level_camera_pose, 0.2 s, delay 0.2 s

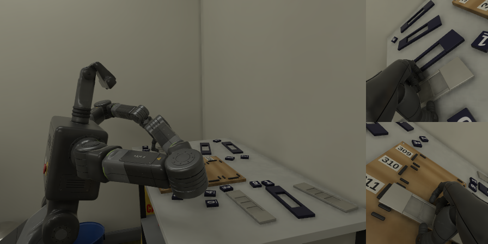R -3 388 1013, -4 99 13, 96 0 28, 30, tips 16 16 108, 16 78 108, 6 45 63, -11 43 56, -22 42 51. L -110 405 1350, 0 100 0, -97 0 -26, 29, tips 16 -16 107, 16 -78 108, 6 -43 74, -10 -40 66, -22 -39 60. Base. Camera 404, -1 19 98, 100 3 0
R499597503496599513596500528030t500500500i500500500m500500500r500500500l500500500 L473601588500600500403500474029t500500500i500500500m500500500r500500500l500500500 B500500500

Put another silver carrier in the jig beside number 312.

R499595503496599513596500528037t499494506i499505506m500499509r500499506l501498505 L473599588500600500403500474013t501489497i501511497m500500495r500500495l501500497
